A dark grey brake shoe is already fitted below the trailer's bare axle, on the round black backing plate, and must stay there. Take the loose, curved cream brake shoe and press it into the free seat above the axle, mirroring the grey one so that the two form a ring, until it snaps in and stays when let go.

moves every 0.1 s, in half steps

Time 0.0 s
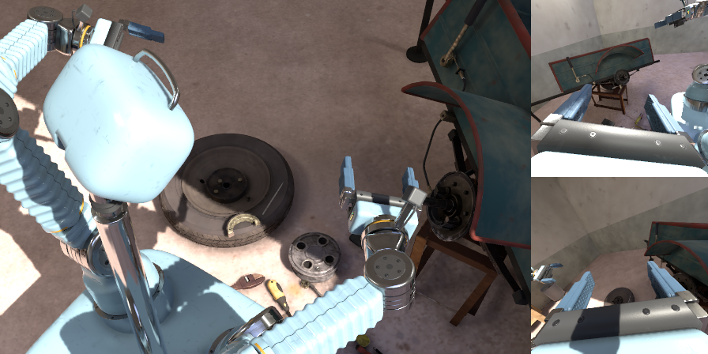C551 R542721432505512599598521493094e471725333 L442738519596518477472534410094e377711454

R500498500 L500498500
L503510505
L510528514499496504500
L519552523497494506500
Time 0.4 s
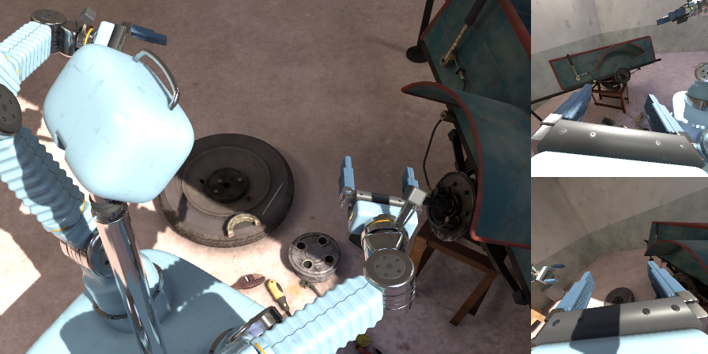C551 R542721432505512599598521493094e471725333 L443742521596520478473534410094e378711456

L526574532497492508500
L531592541495490509500
L533602543494488511500
L533606541494486513500
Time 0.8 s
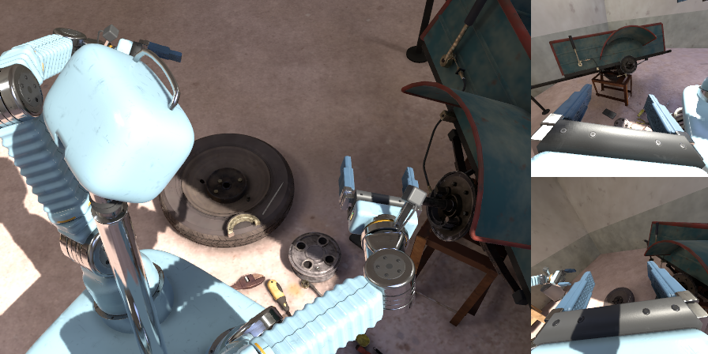C551 R542721432505512599598521493094e471725333 L449762529596525484477528407094e385710466

L531608539494486513500
L529610536494486513500
L530610534494486515500
L528612530494484515500
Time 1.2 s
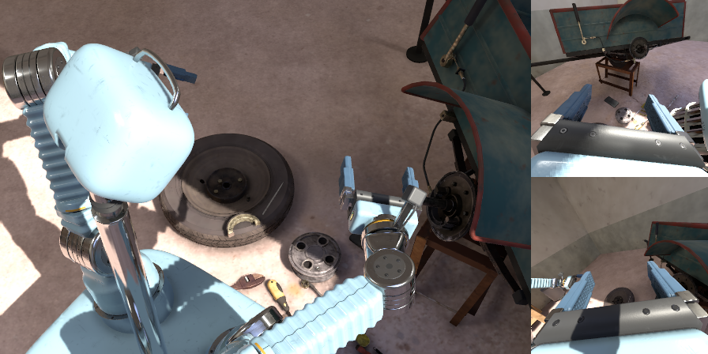C551 R542721432505512599598521493094e471725333 L455785536594533492484522404094e396712479

L528612528494482515496
L527614526492482515500
L525612526492482517494
L523616523492482517500e558538560
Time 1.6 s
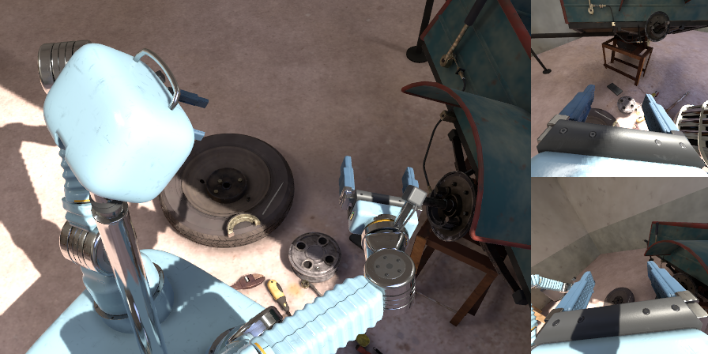C551 R542721432505512599598521493094e471725333 L461809542590543501494515401085e407718492

L524614519494482517496e559542556
L522614517493482519500e557546554
L522616515491480519495e556550552
L518616513491478519500
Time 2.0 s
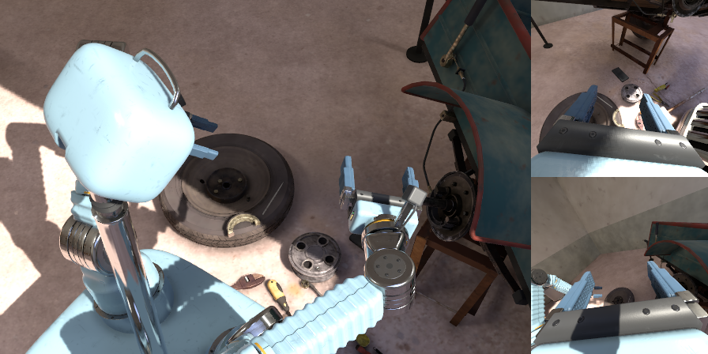C551 R542721432505512599597521493094e471725333 L465833546584554509505509401076e419728504

L519616511491478519495
L517618506491478519500
L518616504491478519495
L514616504491478521500e562570531
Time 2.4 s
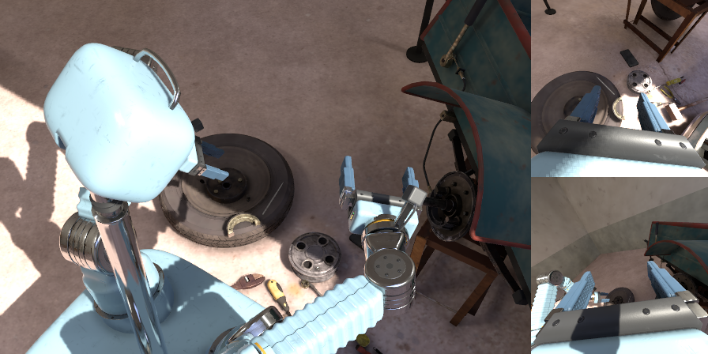C551 R542721432505512599597521493094e471725333 L469858547574565517519504402066e429741514

L514616502491478521495
L514618498491478521500
L513614496491476521495
L511612493491476521500
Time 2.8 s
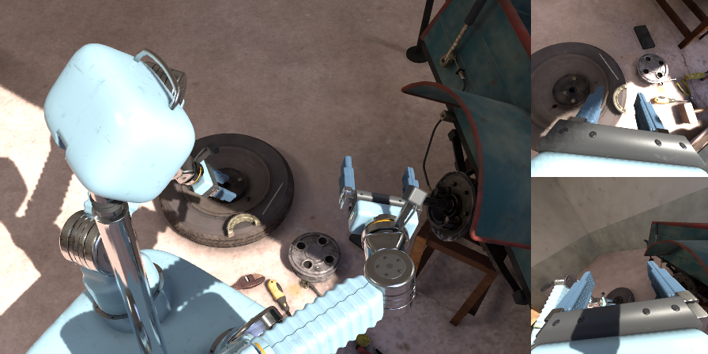C551 R542721432505512599597521493094e471725333 L471883546560577522533500406056e441757519

L509606491491478521497
L507588491492480517500
L507558495494486513500
L505534497497492508500
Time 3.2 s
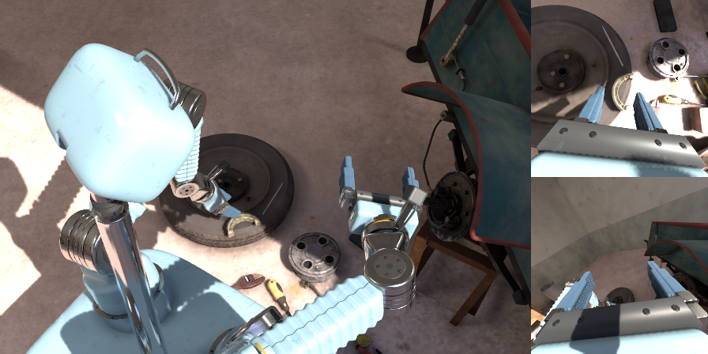C551 R542721432505512599597521493094e471725333 L472900545549584523544499410053e450771519

L502516498499496504500
L500506500
hold
hold
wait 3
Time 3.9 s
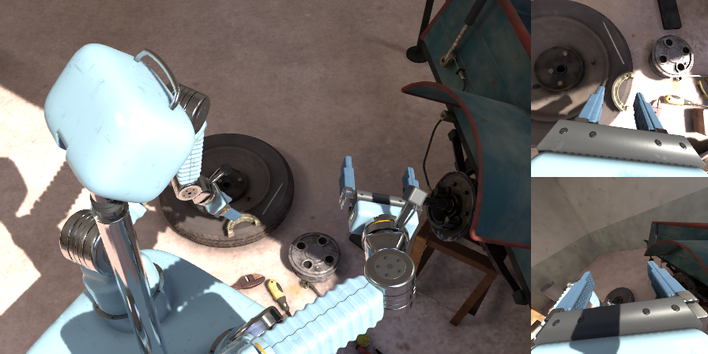C551 R542721432505512599597521493094e471725333 L473902545548585524545500411053e451773519

L500494498
hold
hold
hold
L503508505
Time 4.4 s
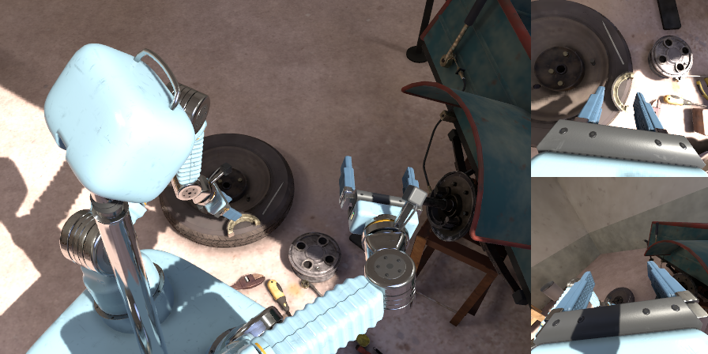C551 R542721432505512599597521493094e471725333 L473901545548585524545500411053e451772519

L507524509
L513542512
L514552514500502500496e512556502
L516554512e512558500
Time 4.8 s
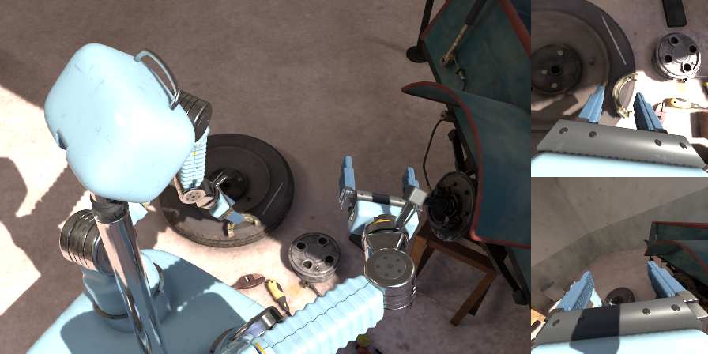C551 R542721432505512599597521493094e471725333 L475909547548585523545500411050e452781520

L515548510500500500497
L509536505
L506524503
L504508503502500500500
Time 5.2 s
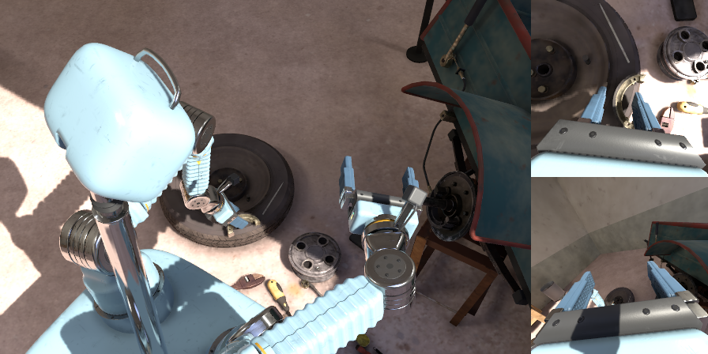C551 R542721432505512599597521493094e471725333 L477918548548585523545499411047e453789520

L502500500
hold
L500496500500500500460
L500496500500500500460
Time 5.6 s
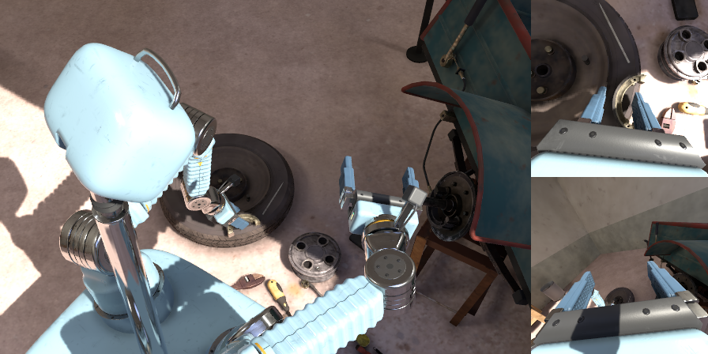C551 R542721432505512599597521493094e471725333 L477918548547585524545500411045e454790520

L500496500500500500460
L498498500500500500470
hold
hold
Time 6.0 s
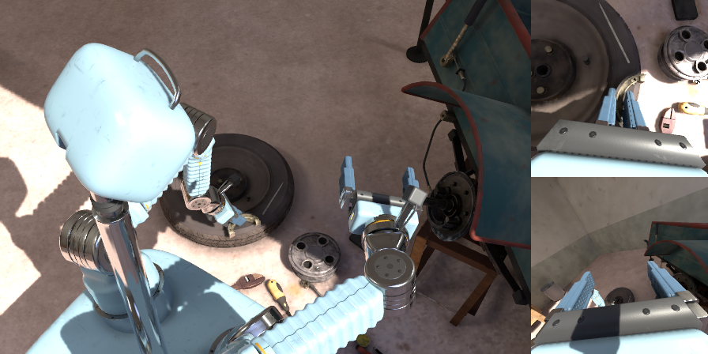C551 R542721432505512599597521493094e471725333 L477918549547585524545500411018e454790520

L500498500
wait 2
L500480500
L500458500
L504426501502502498500
L510408497502504498500
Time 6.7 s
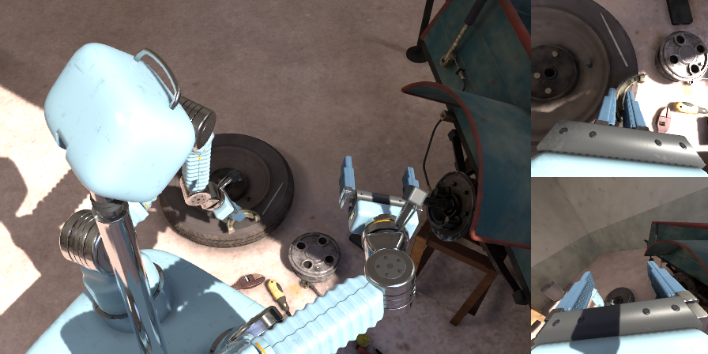C551 R542721432505512599597521493094e471725333 L477911549547585524544500410018e454782519

L540406487509514495500
L565412479515524492500
L583418471520530489500
L585420471522532487500
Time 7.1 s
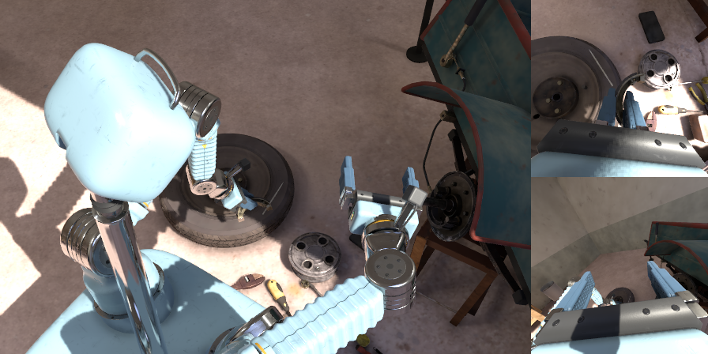C551 R542721432505512599597521493094e471725333 L486895546553581524534506406018e458768514

L585420467522534487500
L579422466522532489500
L580420464522532489500
L576422464522532489500
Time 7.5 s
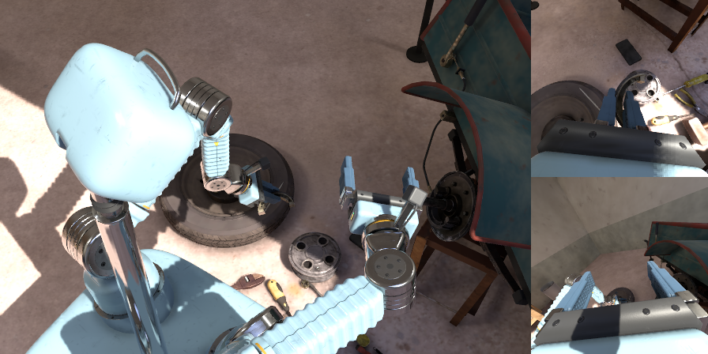C551 R542721432505512599597521493094e471725333 L505878538566572523511521403018e464758505

L576420462522534487500
L572422459520532487500
L570420459520532487500
L566420459522532489500
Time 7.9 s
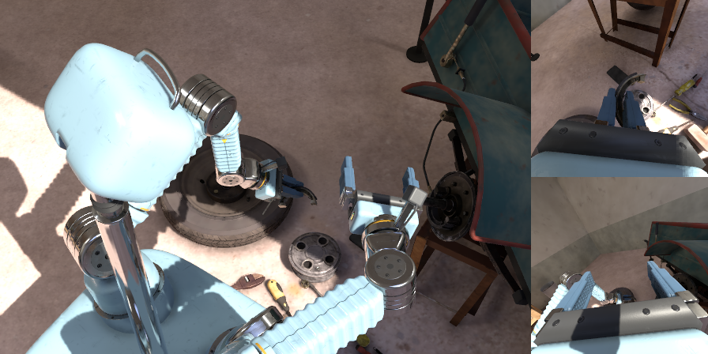C551 R542721432505512599597521493094e471725333 L520862530576562516491535407018e466749498

L564420456522532489500e507462461
L563420454520532489500e505464460
L561422454520532487500
L559422453522532487500
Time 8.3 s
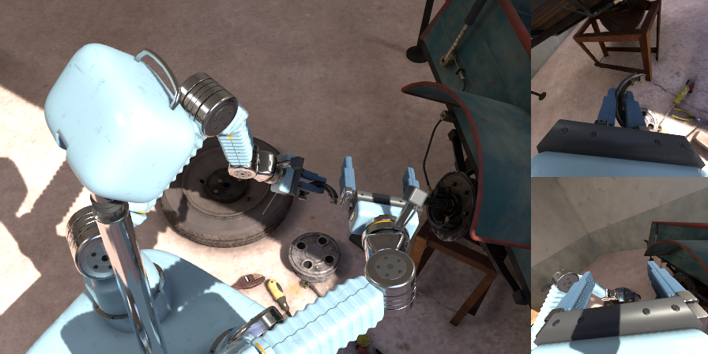C551 R542721432505512599597521493094e471725333 L533846521584555507474550417018e467741490

L557420451522532487500
L553420449522532489500
L551420448522532489500
L549420448522532489500
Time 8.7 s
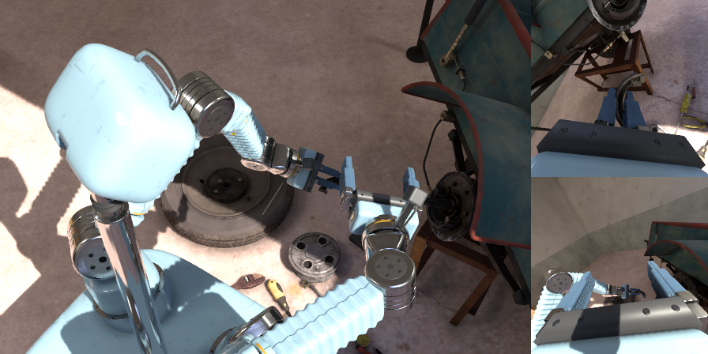C551 R542721432505512599597521493094e471725333 L545831511588548495462565434018e466734483

L548422446520532489500
L546422446520532487500
L542422443522532487500e494478471
L540420443522532487500e494478469
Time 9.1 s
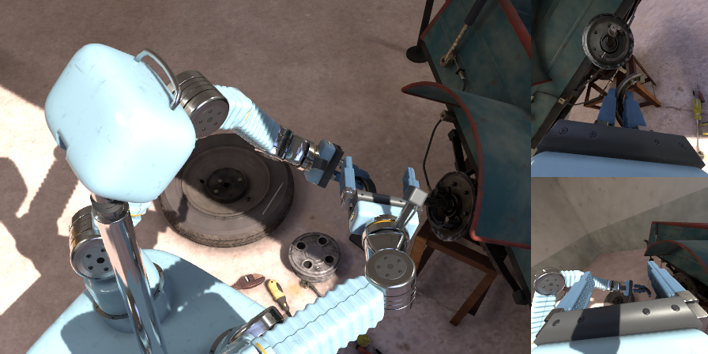C551 R542721432505512599597521493094e471725333 L555815500589542482455577455018e464729478

L536420440522532489500e492480471
L534420440522532489500e491482475
L533420438522534489500e493482475
L533424438520532489500e497486475
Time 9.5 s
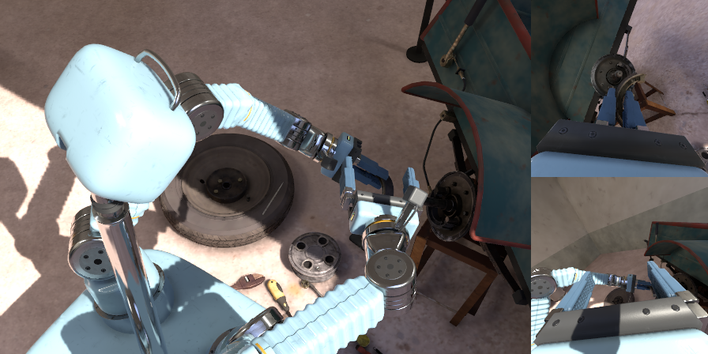C551 R542721432505512599597521493094e471725333 L562800488586539468453585478018e462724472

L536430440520530489500
L543444447518528488500
L563480468511518491500
L580514491505510495500
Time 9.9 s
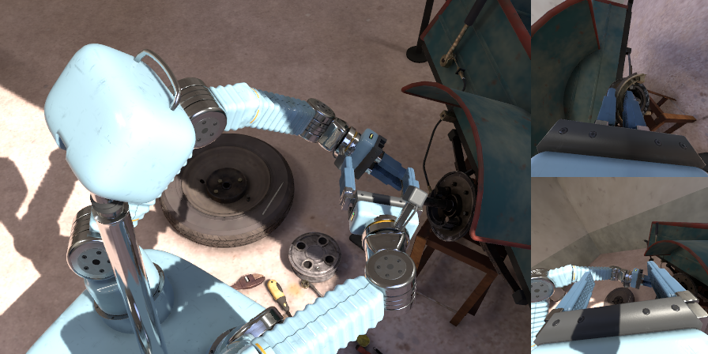C551 R542721432505512599597521493094e471725333 L570790478582538457456590496018e465725468

L586536506
L580536509
L562528506
L541520508
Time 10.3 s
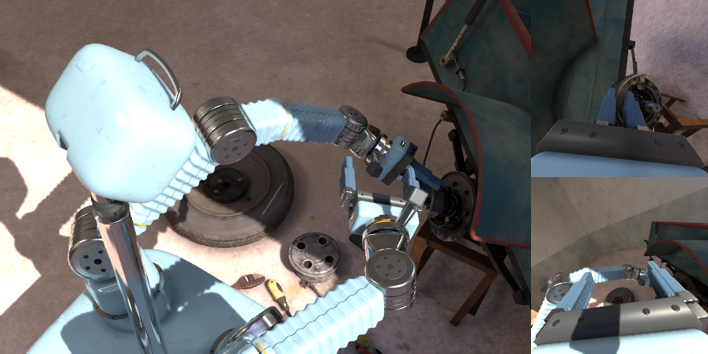C551 R542721432505512599597521493094e471725333 L588797479581538455457590499018e478739470

L524510505
L512504504500498500500
hold
hold
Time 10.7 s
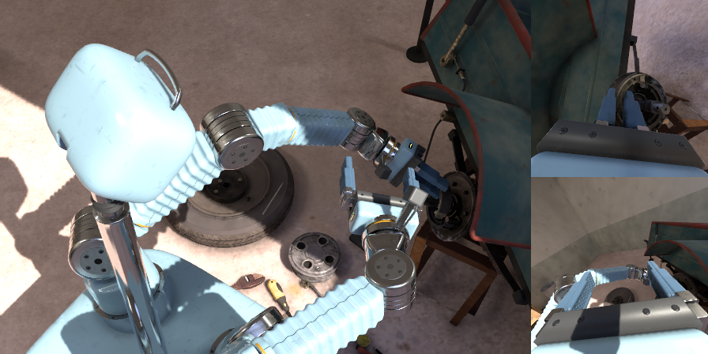C551 R542721432505512599597521493094e471725333 L592799479581538456457590498018e480743471

hold
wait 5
L508506503e511514495
L517514506502500498500
L525518505
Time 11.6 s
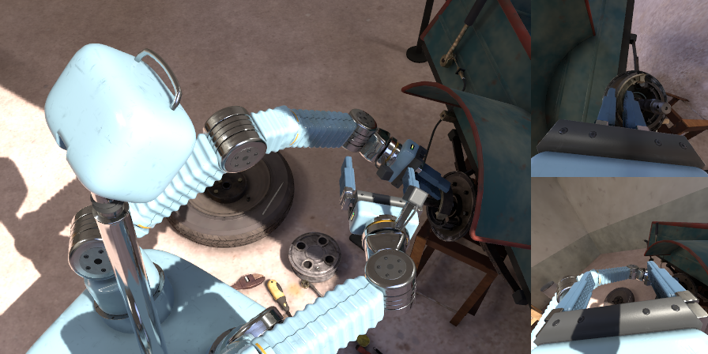C551 R542721432505512599597521493094e471725333 L594801480581538456457590499018e482745470

L525514505
L525510505
L524508505
L520506503
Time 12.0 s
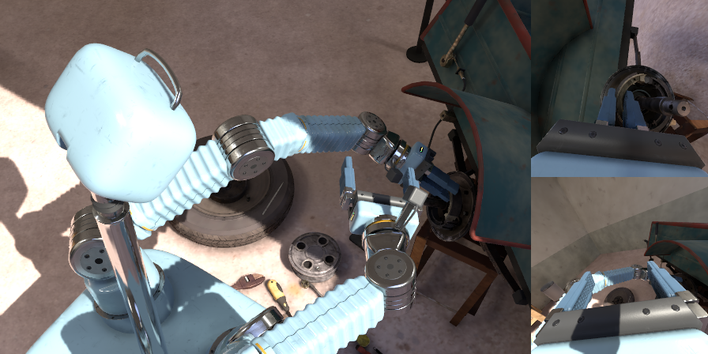C551 R542721432505512599597521493094e471725333 L599804481582538457457590499018e486752471

L514504502
L512502502
L510502501
hold
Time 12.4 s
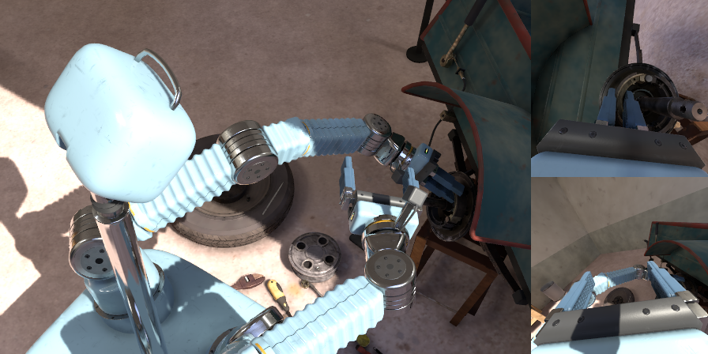C551 R542721432505512599598521493094e471725333 L601806481582538456457590499018e487756472

hold
L500498500
L496496499
L494494499
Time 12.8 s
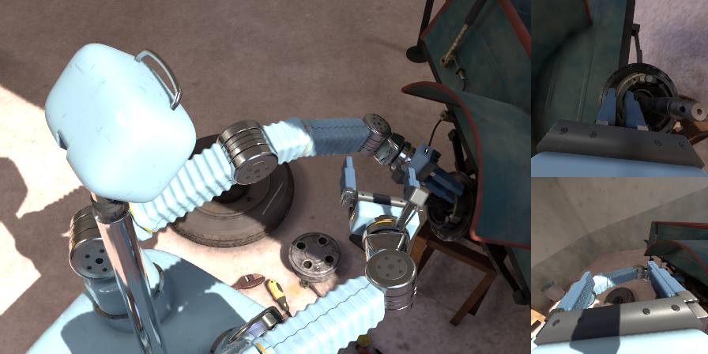C551 R542721432505512599597521493094e471725333 L601806481582538457457590499018e487756472

L490492499
hold
hold
L490492499500502500516
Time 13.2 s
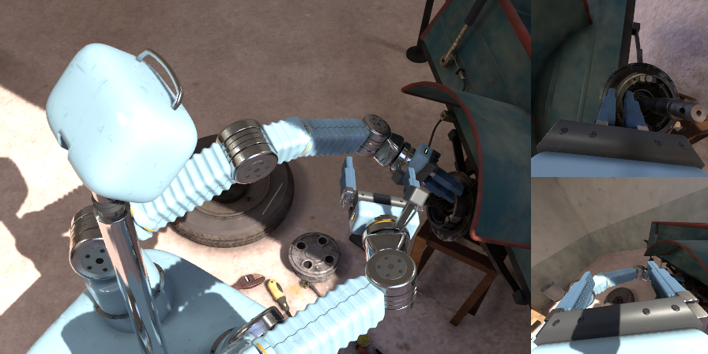C551 R542721432505512599597521493094e471725333 L601806481582538458458591499018e487754471

hold
hold
hold
L498496502
L487492506
